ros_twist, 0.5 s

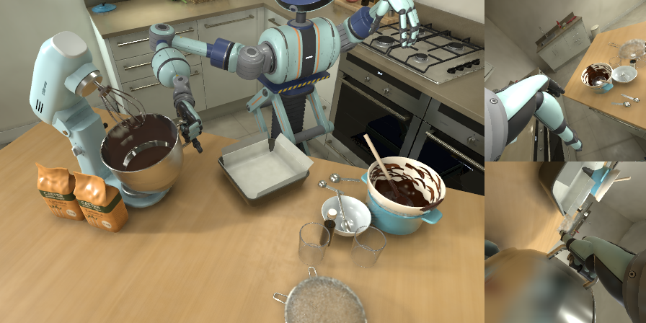R 345 -631 174, 56 -82 -12, 80 58 -17, 0, tips 64 99 75, 23 47 57, 5 45 53, -12 43 56. L 469 -7 396, 0 0 -100, -100 -9 0, 96, tips 15 12 123, 21 -106 124, 4 -106 125, -13 -107 122. Camera 1122 -806 780, -67 33 -66, 47 88 -3

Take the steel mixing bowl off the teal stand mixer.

right_twist: {linear: {x: 0.115, y: 0.096, z: 0.039}, angular: {x: 0.24, y: -0.03, z: -0.19}}
right_gripper: {position: 0.000}
right_thumb: {thumb_x: 0.000, thumb_y: 0.000, thumb_z: 0.000}
right_index: {index_x: 0.000, index_y: 0.000, index_z: 0.000}
right_middle: {middle_x: 0.000, middle_y: 0.000, middle_z: 0.000}
right_ring: {ring_x: 0.000, ring_y: 0.000, ring_z: 0.000}
left_twist: {linear: {x: 0.000, y: 0.000, z: 0.000}, angular: {x: 0.00, y: 0.00, z: 0.00}}
left_gripper: {position: 0.096}
left_thumb: {thumb_x: 0.000, thumb_y: 0.000, thumb_z: 0.000}
left_index: {index_x: 0.000, index_y: 0.000, index_z: 0.000}
left_middle: {middle_x: 0.000, middle_y: 0.000, middle_z: 0.000}
left_ring: {ring_x: 0.000, ring_y: 0.000, ring_z: 0.000}
